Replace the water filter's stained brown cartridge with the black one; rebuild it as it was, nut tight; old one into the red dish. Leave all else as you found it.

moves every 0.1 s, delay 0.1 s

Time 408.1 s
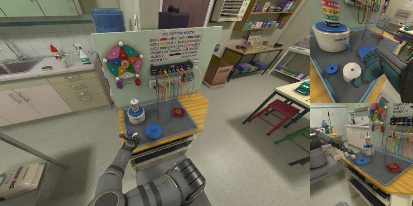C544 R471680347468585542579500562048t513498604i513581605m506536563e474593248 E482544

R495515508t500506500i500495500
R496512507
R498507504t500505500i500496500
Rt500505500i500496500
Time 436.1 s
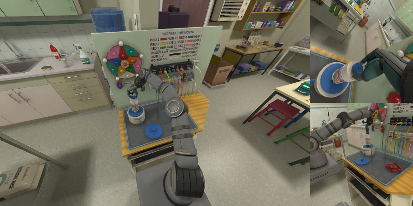C544 R464629399500600501401500513017t512519605i512560606m506537562e528589330 E482544

Rt501510498i502488497m500500497
R501501500500511500500t501513497i502486497
R503502499500530501500
R505502499500549502500t502513497m500500497
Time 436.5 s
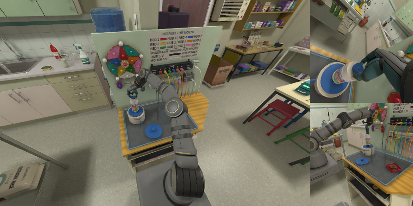C544 R464629399500600501401500515016t512520605i512558605m506537560e529588330 E482544

R505498500500562504500
R503494503501568504500m500500497
R501492503502570503500
R499491503502570502500t500510497i502485496m500500497
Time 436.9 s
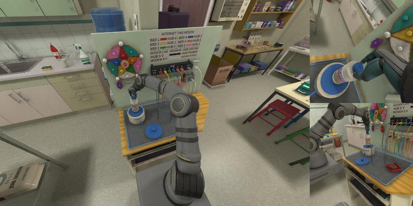C544 R465629399498600501431498572015t513521604i512560606m506537557e530571318 E482544

R498494500502571501500
R498497498502571500500t500509498i502490497
R498499496501570499500t501504500i500497500m500500501
R499501496499565499500t502501500i500501500
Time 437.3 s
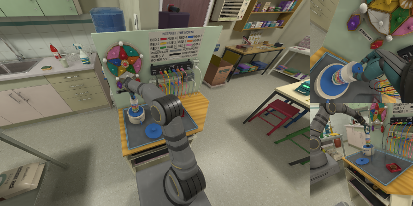C544 R464629399499600502508498600016t512519604i513558605m506537554e511567309 E482544

R499501497498532500500t502499500i500502500e479525513
R500502500498487500500t501498500i500501500m500500501
R502499501500449499500t501497500i500501500
R502497500502432498500t500494500i500504500m500500501
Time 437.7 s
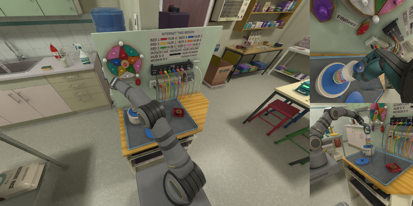C544 R464629399500600501543499590019t513518605i512562606m506537555e505571311 E482544

R501495501503429499500t500494500i500505499m500500504
R501493504503429500500m500500505
R503493505502431501500m500500505
R506495504501431502500
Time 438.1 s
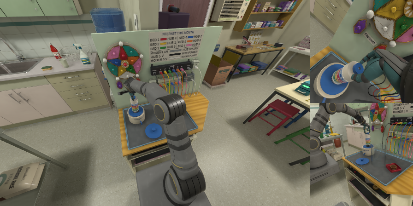C544 R464629399500600503471497596026t513513605i512566605m506537559e518565311 E482544

R506499502500431502500t499506500i500495500m500500502e548548547
R504504500498431501500
R502507499498452499500
R499506499498496499500t500505500i500495500
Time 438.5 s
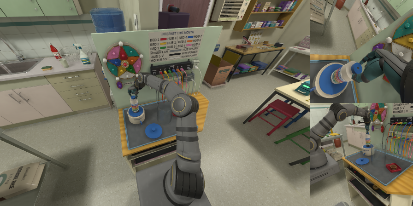C544 R465628400498600502410497544022t513516605i512563605m506536562e534578325 E482544

R499500499499539500500t500504500
R501494500500564503500t500504500i500501500
R503492501501571505500t501502500i500498500
R501491503502571504500t502506499i501492499m500500498
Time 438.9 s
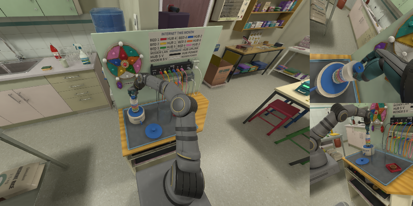C544 R464629399500600501421499561017t512520605i512561605m506536562e532574321 E482544

R498492502502570502500t502510497i502487497m500500497
R497495499502571500500t502511497
R497498497502571499500t501507499i501494499m500500499
R498500496500569499500t501502500i500501500m500500501
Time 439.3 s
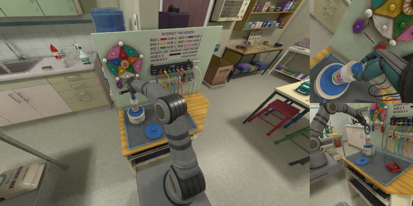C544 R465629399499600502503498600015t511519604i513558605m506537560e509567309 E482544

R498501497499559500500t501499500i499502500m500500502
R499501499498519500500t501498500i499502500e488517510
R500501501499475500500t501497500i500502500
R502498500501442499500t500497500i500502500
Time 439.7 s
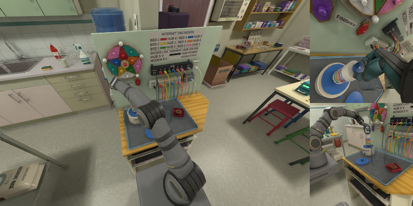C544 R464629399500600502556499583018t512519605i512562605m506536561e500576313 E482544

R502496499503431499500t500493500i500505500
R501494501504429499500t501495500i500504500
R501492505503430500500i500502500m500500501
R504495506502431501500
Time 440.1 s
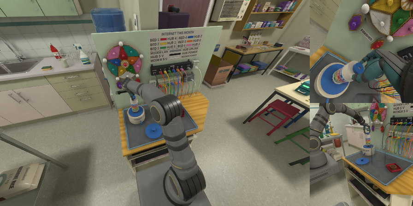C544 R464629399500600503486497599026t512513605i512566605m506537561e515565310 E482544

R508498504501431503500t500503500i500498500
R507501501500434502500t500506500i500495500
R501501500498437499500i500495500
R496503499498447497500t500505500i500495500
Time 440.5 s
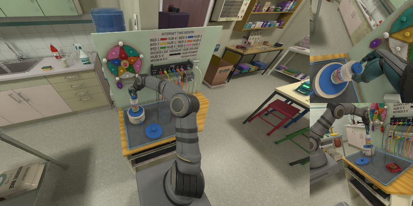C544 R465628400498600503418496557023t513515605i512564605m506536562e533574321 E482544

R495505498498467497500t500504500i501500500
Rt500504500i500502500
Rt500503499i500496499
Rt501508498i501490498m500500498
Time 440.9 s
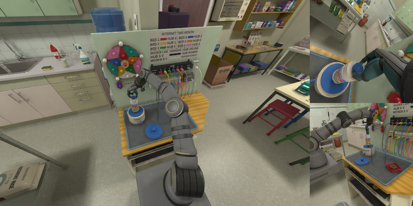C544 R464629399500600501401500513019t513519605i513563605m506536562e528588330 E482544

R500501501500500500500t501512497i501486497m500500497
hold
Rm500500497
R501500500500507501500
R503502500500526501500m500500497e522475488
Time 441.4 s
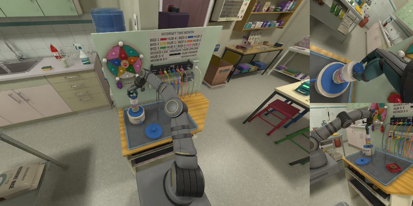C544 R464629399500600501401500513016t513520604i512559605m506537559e528588330 E482544

R505503500499545502500
R504499501500560503500
R503494503501567504500m500500497
R501492503502570503500
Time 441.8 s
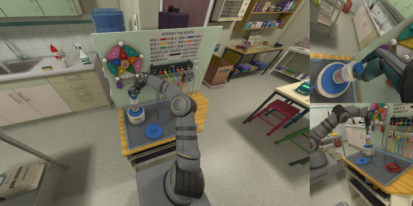C544 R465630399499600500415499553015t512521604i512560605m506537556e533577323 E482544

R500491503503570502500
R498493501503570501500
R498497499502571500500t500510498i502491498m500501499
R499499498501570500500t500505499i500497499
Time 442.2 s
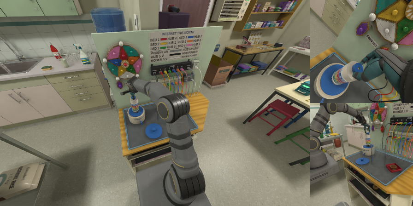C544 R465629399499600502482497598016t513520604i512559605m506537554e516565310 E482544

R500501497499568500500t501500500i500501500m500500501
R500502497498541500500t502499500i500501500m500499501
R501502499498496500500t502498500i500501500
R502500501499456499500t501497500i500501500
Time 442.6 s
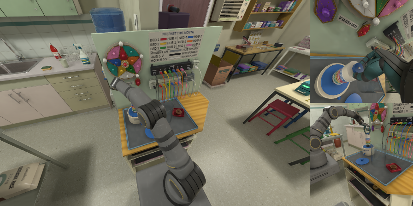C544 R464629399500600502556498583018t513519604i513562605m506537554e500576312 E482544

R503498500501434499500t500495500i500503500e548463488
R501496500503430499500t500495500i500505500m500500504
R501494503503431500500t499496500i500503500m500500505
R502493505503433501500m500500505
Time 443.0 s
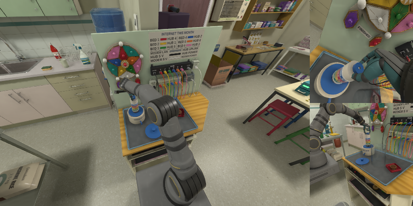C544 R464629399501600503486497599024t513514604i512566605m506536556e516565310 E482544

R505495505501433502500m499500504
R506498503500432503500t500505500i500496500m499500504
R505503500498431501500i500495500
R502507499498441499500t500505500i500495500
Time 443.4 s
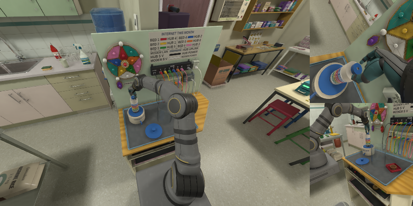C544 R465628400499600503425497566025t513514604i512565605m505536561e530571319 E482544

R500506499498482499500t500504500i500495500e500522515
R498502499498528499500t500504500i501500500e501479486
R501495499499560502500t500504500i501501500
R502493500501570504500t501502499i500496499
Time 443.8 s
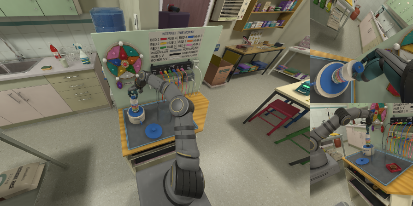C544 R465630399500600501412500547018t512519605i513562605m505536562e532576322 E482544

R501492502502571505500t501507498i500491498m500500498
R498491502503570503500t502511497i501487497m500500497
R497493500502571501500i501489498
R497497498502572499500t502509498i501493499
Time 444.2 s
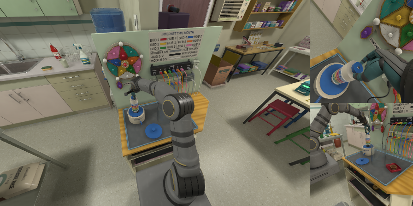C544 R465629400498600502466498594016t511519604i513558605m505536561e521566312 E482544

R497499497501570499500t501503500i500499500m500500501
R497501497499566500500t501499500i500501500
R498501498498532501500t501498500i500502500
R500502500498488500500t501497500i500502500m500500501
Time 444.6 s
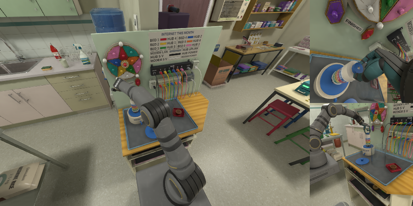C544 R464629399500600502546498589017t510519604i513560605m505536560e502573312 E482544

R502499500500450499500t501497500i500501500
R503497500503433499500t500496500i500503500
R501494501504429499500i500502500e554475498
R500491504504430500500
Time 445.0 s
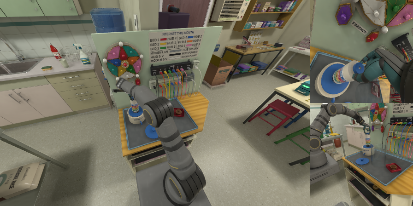C544 R464630399501600501513499599022t512516604i513563605m505536561e508568310 E482544

R503493505502431501500t501498500i500501500
R508497505501431503500m500500501
R508500502500433503500t502505500i500496500
R503501501498437500500t501505500
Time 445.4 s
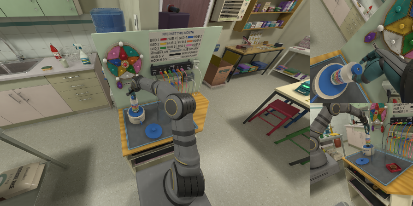C544 R464629400499600504435497576025t512513604i513565605m505536562e528569317 E482544

R497503499498443497500i500495500
R496505498498461496500t500504500i500501500
R498505498499480498500
Rt500501500i500498500
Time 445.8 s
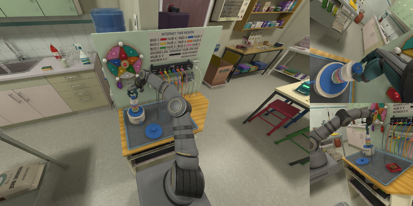C544 R464629399500600501402499517019t513517604i513561605m505536562e530587329 E482544

R500501500499499500500t500506499i500491499m500500499
Rt501510498i501487498m500500497
Rt501511498i501488497
Rt501512497i502488497m500500497
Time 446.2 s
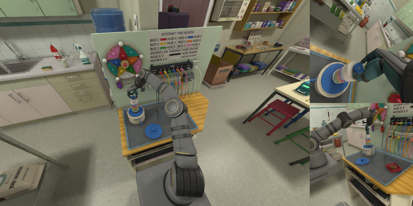C544 R464630399500600500401500512017t513519604i513559605m505536560e528589330 E482544

R501500500500504500500m500500497
R503501500500520501500
R505502500500540502500t500512498m500500497
R505500500500556503500
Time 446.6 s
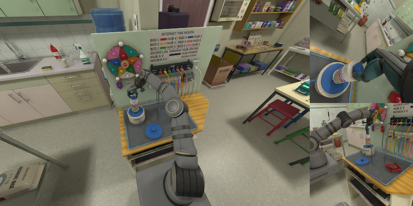C544 R464630399500600500402500519016t513519604i514559605m505536557e529587329 E482544

R504494502501565504500
R501492503502569504500t502510498m500501498
R500491503502570503500
R498492502502570501500e443488469
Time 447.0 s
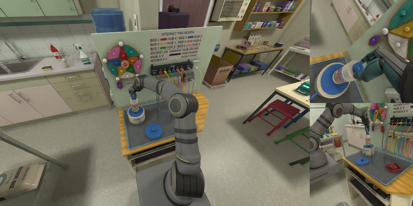C544 R465629400498600502447497585016t513520604i514560605m505537554e522566313 E482544

R498495499502571500500e444506484
R498498498501571499500t501506499i500494499e447523499
R499500497500569499500t501501500i500501500
R499501497498552500500t501499500i500501500
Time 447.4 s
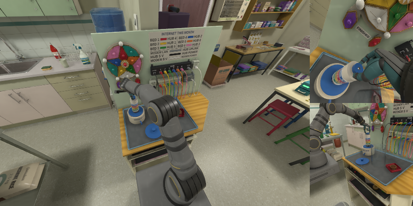C544 R464629399500600503528497596017t512519604i514560606m505537554e504571311 E482544

R500502498498510500500t501499500i500501500
R502501500499467500500t501498500i500501500
R503498500501439499500t500497500i500502500
R502496500503430499500t500495500i500505500m500499503
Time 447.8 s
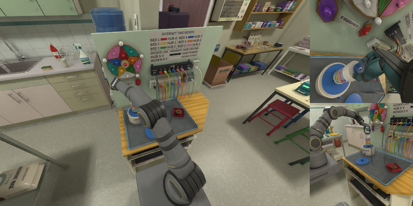C544 R464630399500600501543499590020t512518604i514562606m505537554e503573311 E482544

R501494502503430499500t500495500i499503500m500500505
R502493505503432500500m500500505
R504495505502433501500m500500505e561519534
R506497504501432503500t500503500i499498500m500500504
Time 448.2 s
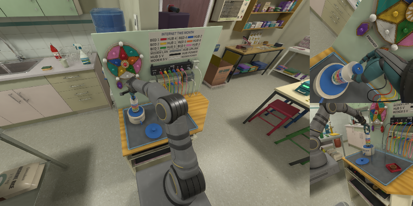C544 R464629399500600503462497593026t512513604i513566606m505537558e519565311 E482544

R505501501499431502500t500506500i500494500m500500503
R503505499498434500500
R500507498497469498500t500505500i500494500
R498504498498515499500t500504500i500498500
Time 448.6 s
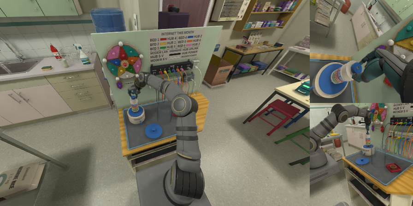C544 R465629400498600503407497537020t513517604i513562606m505536562e533581326 E482544

R500498499499553501500t500504500
R503493500500568504500t501503500i500495499
R502492502501571505500t503507499i501490498m500500498
R499491503502571503500t503511497i502485496m500500497
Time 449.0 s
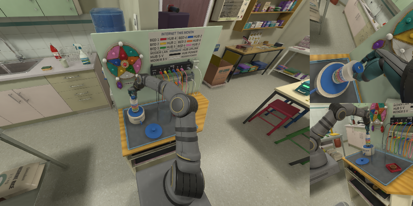C544 R465629399499600501434498575017t511519605i513560606m505536562e526568316 E482544

R498493501503571501500
R497496498503572500500t502513497i501488497m500500498
R497498496502571500500t501506499i500496499m500499500
R498500496499568500500t501500500i500501500m500500501
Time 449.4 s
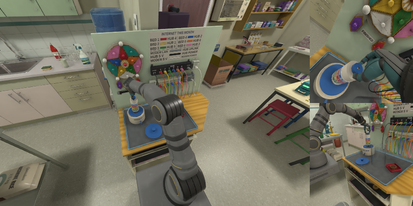C544 R465629399499600503501497600016t511518604i513557605m505537559e511566309 E482544

R498501497498545500500t501499500i500501500
R499501499498501500500t501498500i500501500
R501500501500460499500t501497500i500501500e530473492
R503497500502436499500t500495500i500502500
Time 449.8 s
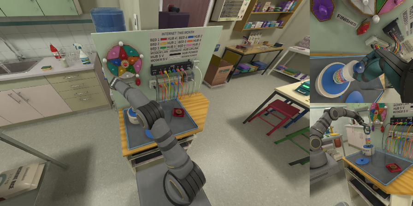C544 R464630399501600501554499584019t512518604i513562606m505536560e500576312 E482544

R502495500503429499500t500495500i500506500m500500501
R500492503503429500500t500496500m500500502
R502492506503431501500t501498500i500503500
R506496505502432503500
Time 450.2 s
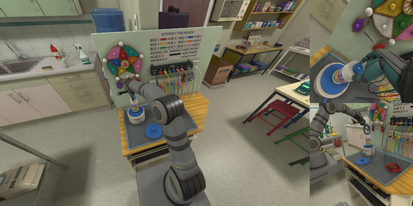C544 R464629399501600503477497597026t512513604i513566606m505536561e516565310 E482544

R509500503500433503500t501505500i500496500m500500501
R504502501498436501500t500506500i500495500
R498503500497439498500t500505500i500495500
R496505499498455497500t500504500i500494500
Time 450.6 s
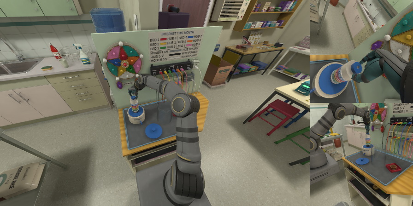C544 R465629400498600503414496550023t513515604i513564606m505536562e533576323 E482544

R498505498499475497500t500504500i500494500
Rt500499500i500494500
Rt500502500i500496499
R501501500499500500500t501507499i501491498m500500498
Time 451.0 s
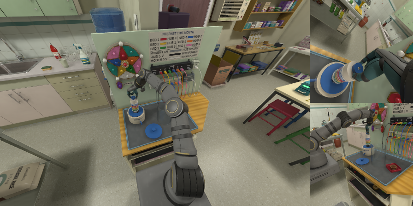C544 R464630399500600501401500513018t512518605i512560606m505536562e528588330 E482544

Rt501512498i502488497m500500497
R501500500i502487497
Rt501512497i502486496m500500497
R500500500500501500500m500500497
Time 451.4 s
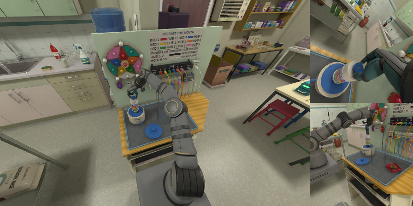C544 R464630399500600500401500512016t512519604i513559605m505536560e528588330 E482544

R502500500500514501500
R504502500500534502500m500500497
R506501500500552503500t502509498i501491498
R504496501500564503500t502510498i501489498m500500498
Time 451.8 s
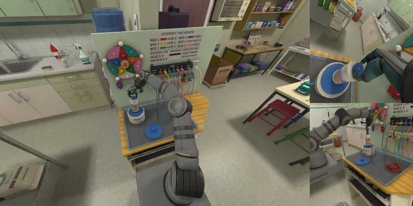C544 R464630399499600500406499535016t512519604i513559605m505536556e531584328 E482544

R502492502501569503500i501487497m500500498e471451454
R500491503502570503500t501510498i502484496
R499492502503570502500m500501498
R498494499503571500500t500512498i502486497
